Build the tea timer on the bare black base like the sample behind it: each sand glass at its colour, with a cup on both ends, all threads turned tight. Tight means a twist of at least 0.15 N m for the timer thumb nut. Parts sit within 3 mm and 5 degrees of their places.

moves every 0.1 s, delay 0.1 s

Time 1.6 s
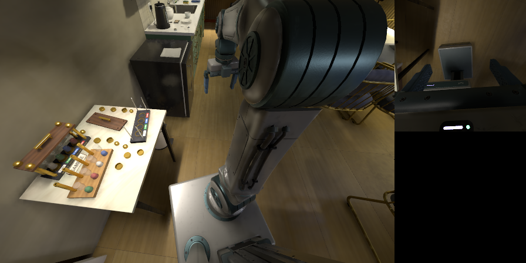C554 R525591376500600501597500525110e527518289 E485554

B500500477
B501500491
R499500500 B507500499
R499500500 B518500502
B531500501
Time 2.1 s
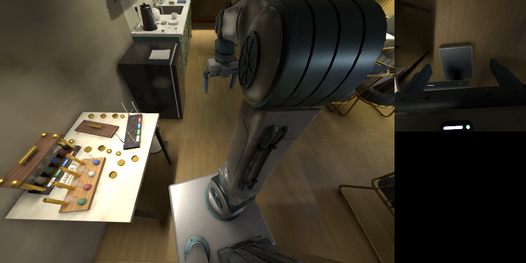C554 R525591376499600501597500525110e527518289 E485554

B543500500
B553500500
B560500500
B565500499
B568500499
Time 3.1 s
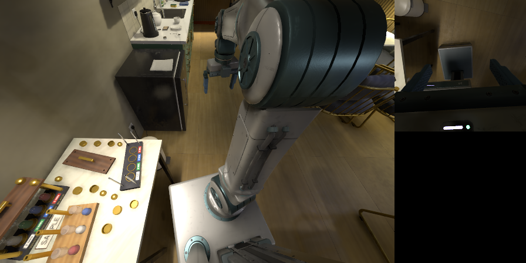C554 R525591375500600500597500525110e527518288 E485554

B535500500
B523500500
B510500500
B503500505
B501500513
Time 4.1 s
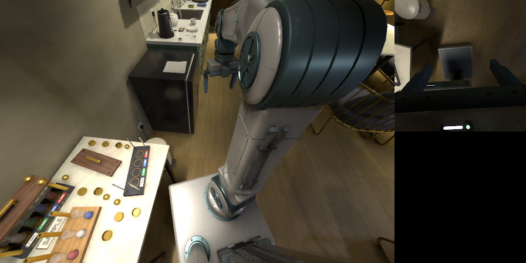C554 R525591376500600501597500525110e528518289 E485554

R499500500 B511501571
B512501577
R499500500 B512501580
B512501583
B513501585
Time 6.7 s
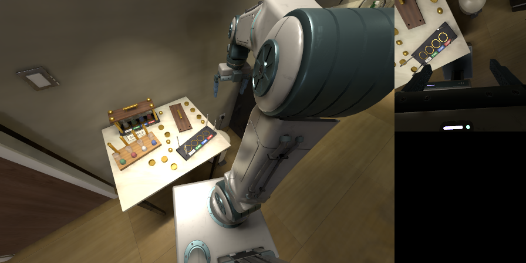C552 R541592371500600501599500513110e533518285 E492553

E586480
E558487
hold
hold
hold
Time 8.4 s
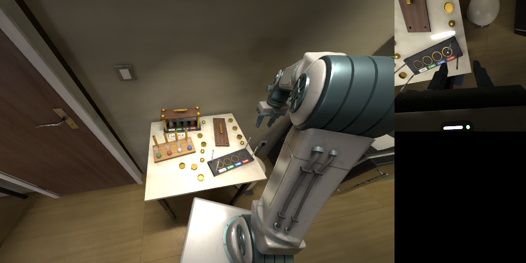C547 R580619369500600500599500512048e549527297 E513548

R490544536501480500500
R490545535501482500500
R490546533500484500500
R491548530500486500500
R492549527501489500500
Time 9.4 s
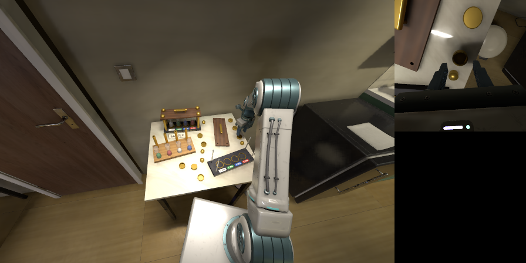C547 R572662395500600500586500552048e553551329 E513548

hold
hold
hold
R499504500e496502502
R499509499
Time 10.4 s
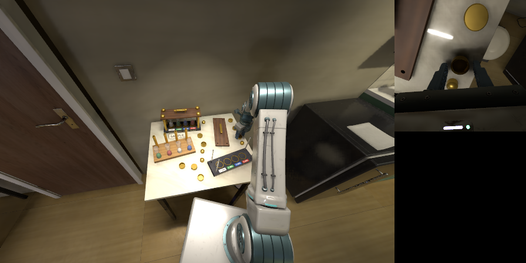C547 R572670395500600500585500552048e552554331 E513548

hold
R500500500500500500485
hold
hold
hold
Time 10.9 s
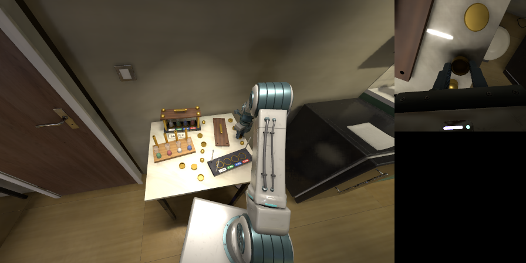C547 R572670395500600500585500552035e552554331 E513548

hold
R500500500500500500496
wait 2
R500490500
R500478499
R500464498501499500500
R499456495500497500500
R498450491500493500500
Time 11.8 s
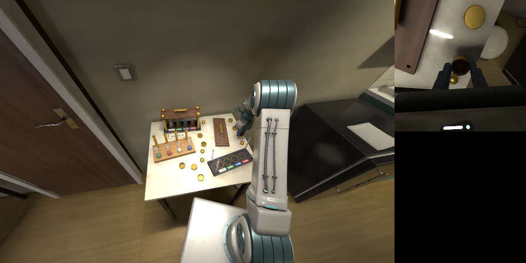C547 R572660395500600501585500553035e552547325 E513548

R498448485500488500500
R498448478500481500500
R497451473499474501500
R496457470499468501500
R496464468499463500500
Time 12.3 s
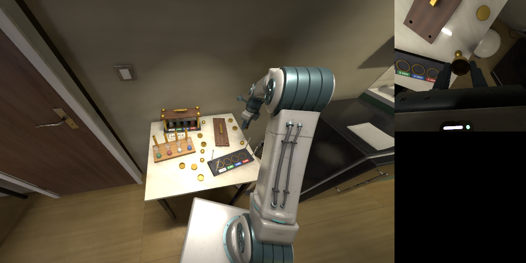C547 R571634384500600500563500577035e552533307 E513548

R496471467500461500500
R496477466500460500500
R496484466500460500500
R496492465499461500500
R496510466499466501500
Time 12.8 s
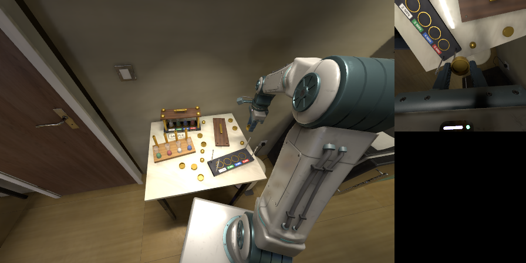C547 R569621367500600501498499600035e552524288 E513548

R497529469499472501500
R497545480500482500500
R498552490500491500500
R499556496e505512531
R500555499
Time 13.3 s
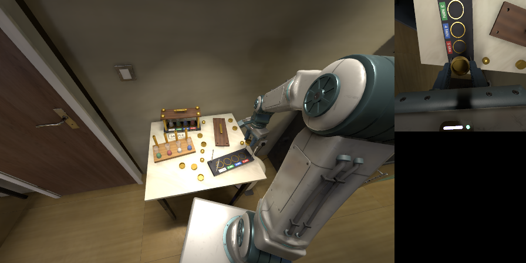C547 R567640356500600500463500593035e554526292 E513548

R500547500
R500537500
R500524499
R500515499
hold
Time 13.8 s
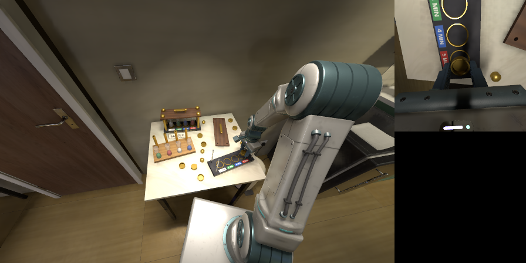C547 R567660356500600500464500593035e557531303 E513548

R500502500
hold
hold
R500501500
R500503500
R500505500
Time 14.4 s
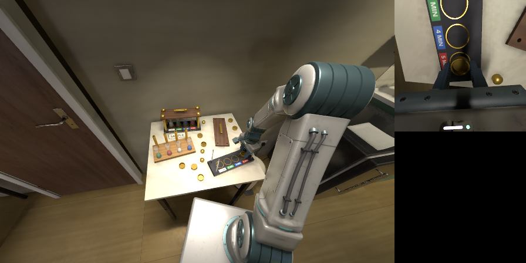C547 R567662356500600500464500593035e557532305 E513548

R500505500
R500506500
R500506500
R500505500
hold
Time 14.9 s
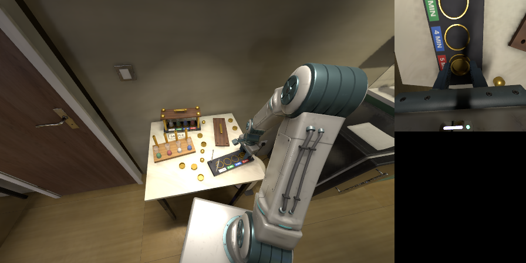C547 R567665356500600500464500593035e558534307 E513548

R500500500500500500510
R500500500500500500509
hold
hold
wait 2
R500490500
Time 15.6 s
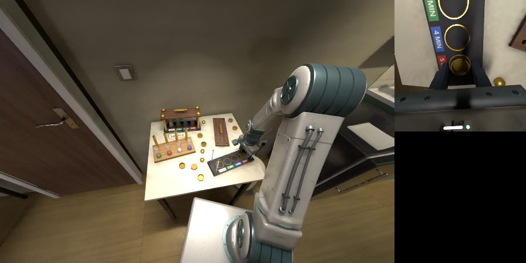C547 R567665356500600500464500593044e558534307 E513548

R500478500
R499465500
R497457500500500500504
R493451499
R487450498
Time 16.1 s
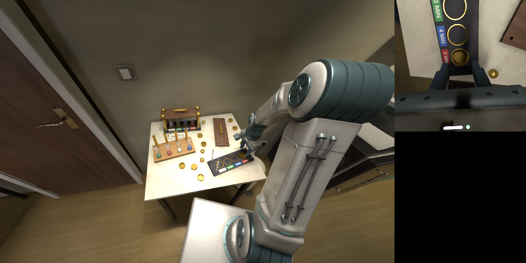C547 R567652356500600500464500593047e555528298 E513548

R477453497
R467460495
R457472493
R451483493
R447493493
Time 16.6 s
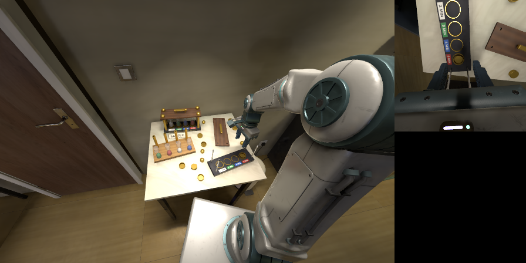C547 R550629353500600500464500593048e547521280 E513548

R446498492500500500500
R446501491
R446501492
R446500492
R445500492
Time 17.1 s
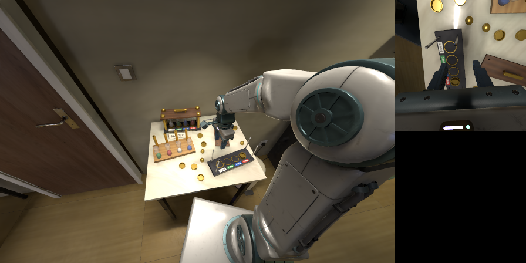C547 R522629349500600500464500593048e542521279 E513548

R445501492
R446502492
R447507493
R450515492
R457528494
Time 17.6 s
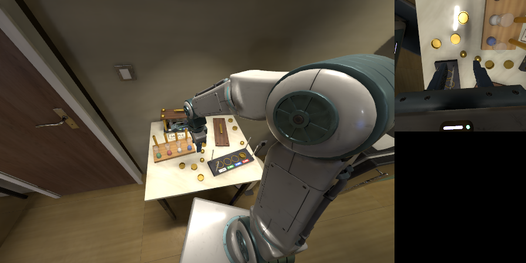C547 R494631345500600500464500593048e535523286 E513548

R465539495e476513528
R476547496
R485550497
R493547499
R498540499
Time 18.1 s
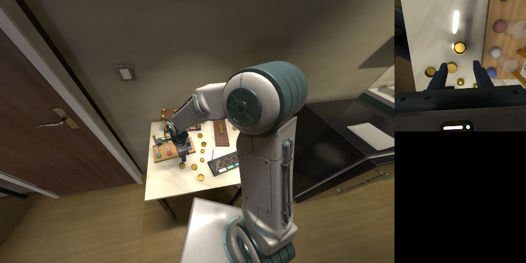C547 R481650342500600500464500593048e525530298 E513548

R499529499
R500519500
R501509500
hold
hold
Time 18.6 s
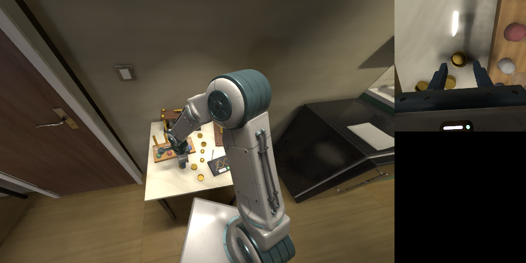C547 R480664342500600500464500593048e520536306 E513548

hold
R498504499
R497509498
R498514498
R500514499
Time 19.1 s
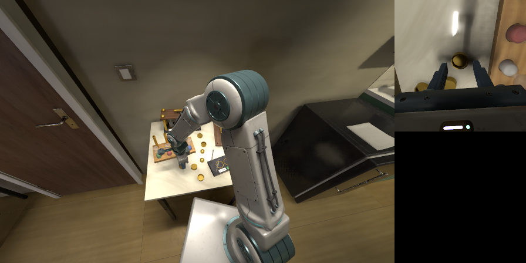C547 R479666342500600500464500593048e518537308 E513548

R501510500
R500506500
hold
hold
R500500500500500500484
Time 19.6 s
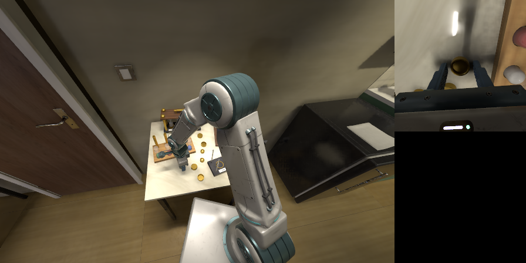C547 R479670342500600500464500593048e517539309 E513548

hold
hold
hold
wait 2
R500490500
R500479500
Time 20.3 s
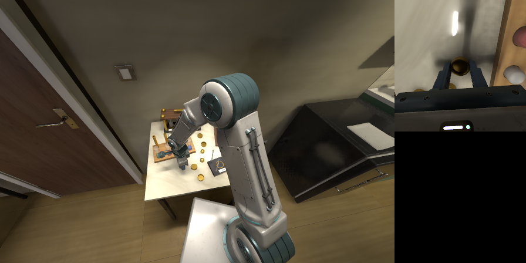C547 R479670341500600500464500593035e517538309 E513548

R501465500
R501457500
R502451501
R506448501
R513448502
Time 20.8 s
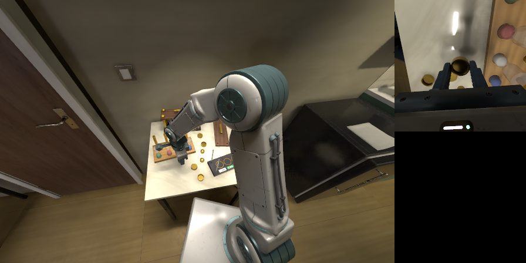C547 R480650342500600500464500593035e527529296 E513548

R520451502
R530459504
R540468505
R548480506
R552490506
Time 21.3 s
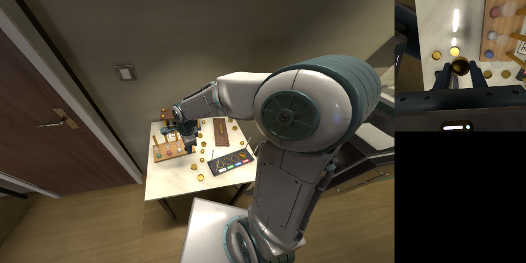C547 R492630343500600500464500593035e536523284 E513548

R553496507
R554498506
R554499506
R554500506
R553501507
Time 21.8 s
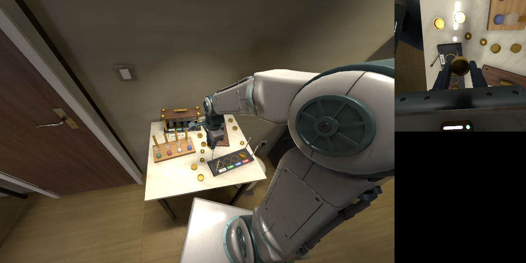C547 R522627347499600500464500593035e543520276 E513548

R553503507
R551510506
R548520505
R539533504
R529542504
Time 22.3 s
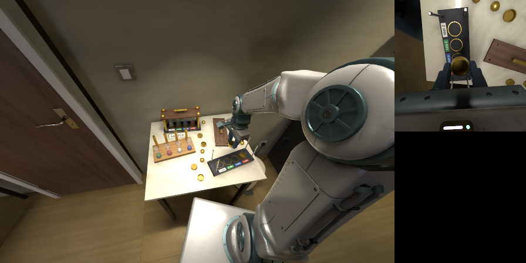C547 R548633350500600500464500593035e548522281 E513548

R519549502e506512537
R511550501
R504544500
R501536500
R500524500
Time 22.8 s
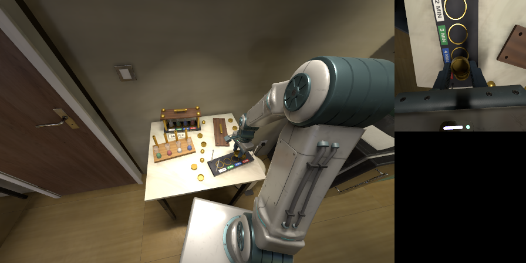C547 R556656351500600500464500593035e551529299 E513548

R500514500
R500506500
hold
hold
hold
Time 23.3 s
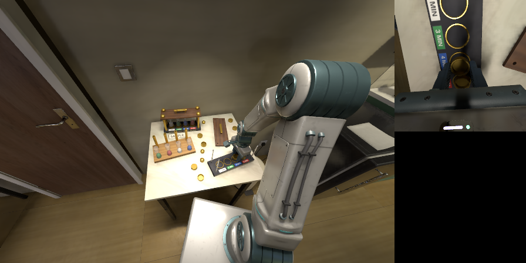C547 R556662351500600500464500593035e552530303 E513548

R500501499
R500503499
R500504499
R500505500
R500505500
R500505500
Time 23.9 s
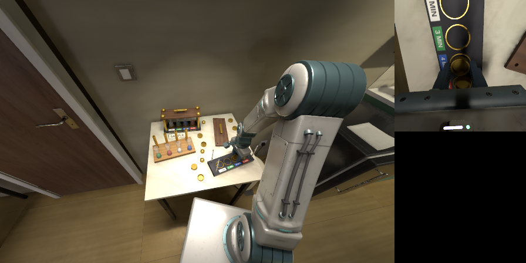C547 R556664351500600500464500593035e552531304 E513548

R500504500
hold
R500500500500500500509
hold
hold
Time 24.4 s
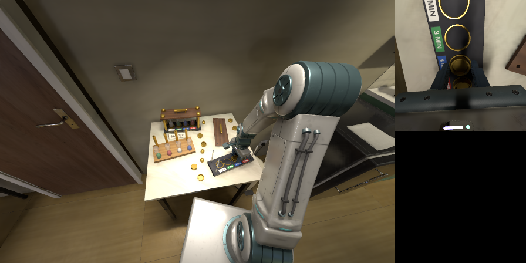C547 R556665351500600500464500593044e552532305 E513548

hold
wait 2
R500490500
R497480502
R486475509500499500500
R473479518500499500504
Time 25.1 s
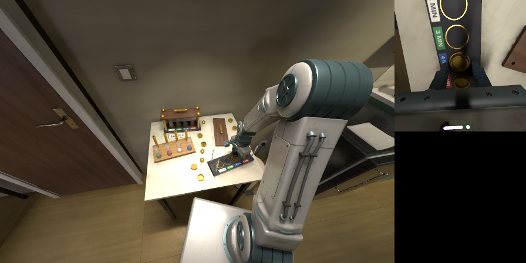C547 R553659352500600500463500593044e550529301 E513548

R461488527500498500500
R455497530500497500500
R453503532500497500500
R453505532500497500500
R453507531500497500500
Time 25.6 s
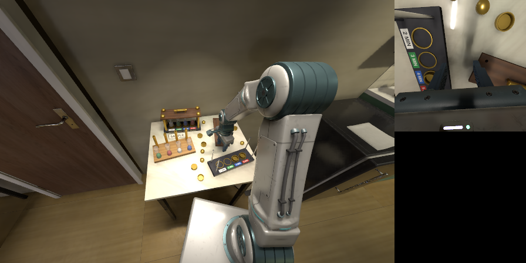C547 R531657367500600500459500591048e542534308 E513548

R454509531500497500500e477519524
R460510527500498501500e478519522
R467511522501498501500e482517519
R480512514
R490513507
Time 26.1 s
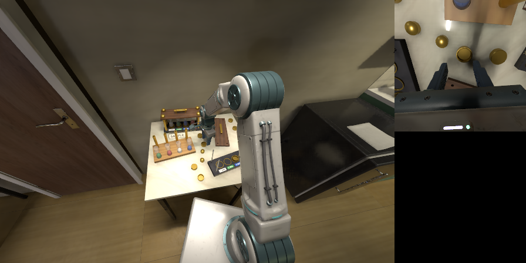C547 R512662379500600500456500590048e532543319 E513548

R497509502500500500500
hold
hold
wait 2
R500504499
R500509498
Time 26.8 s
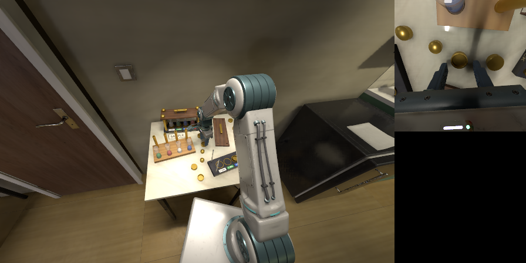C547 R511664380500600500456500590048e531544321 E513548

R500513498
R500513499
R500510500
R500506500
hold
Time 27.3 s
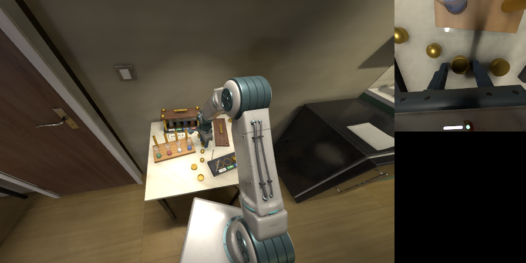C547 R511670380500600500456500590048e531547323 E513548

hold
R500499500500500500485
hold
hold
R500500500
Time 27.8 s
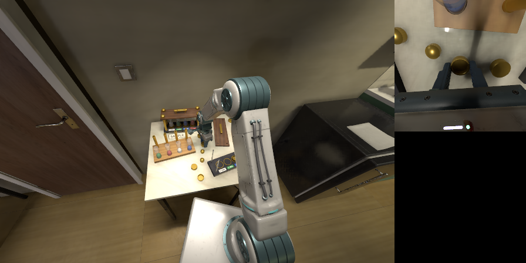C547 R511670380500600500456500590035e530547323 E513548

R500500500500500500496
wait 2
R500490500
R501480499
R504469496
R510464490
R519465482
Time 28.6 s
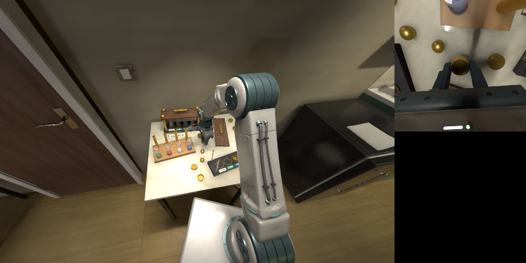C547 R513659378500600500456500590035e533540317 E513548

R526471473
R532482467
R534491464
R536498463
R536503463
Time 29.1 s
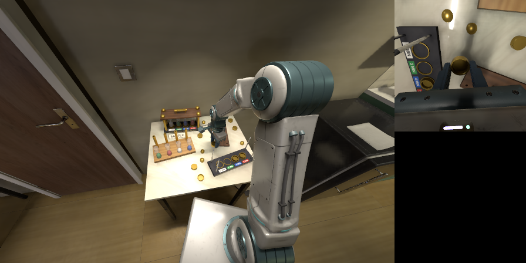C547 R529651361500600500456500590035e542529301 E513548

R535509464
R533514467
R525519475
R515522484
R506519493
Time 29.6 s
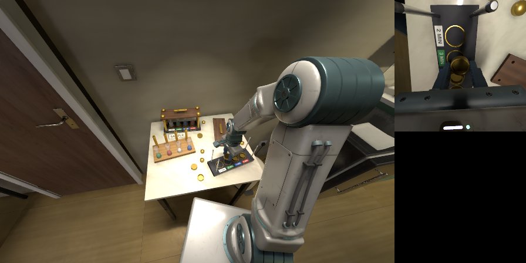C547 R543659347500600500456500590035e547527298 E513548

R502513498
R501506499e497503505
Re496501501
hold
hold
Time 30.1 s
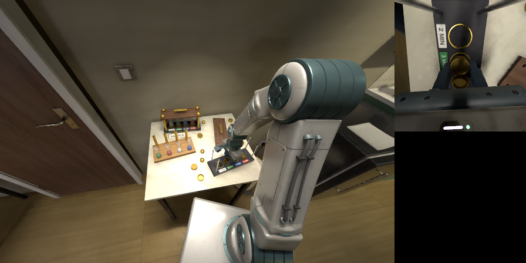C547 R544662346500600500456500590035e546529300 E513548

hold
R500502500
R500504500
R501505500
R501505500
R500505500
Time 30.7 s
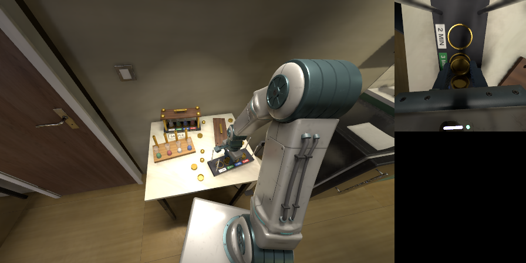C547 R544664346500600500456500590035e546530302 E513548

R500504500
R500502500
R500501500500500500510
R500500500500500500509
hold
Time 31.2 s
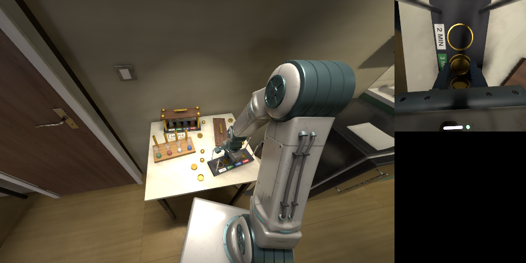C547 R544665346500600500456500590045e546530303 E513548

hold
R500500500
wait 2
R500490500
R500479500
R500466500500504500500
